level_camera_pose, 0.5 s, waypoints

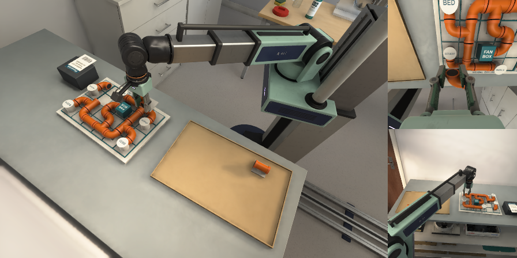R -135 571 475, 0 100 -1, -85 0 52, 30. Base. Camera 711, 8 83 55, 100 -10 0
R466643369500600499415500552030 B500500500

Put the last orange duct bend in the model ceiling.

R427648399500600500417500556018
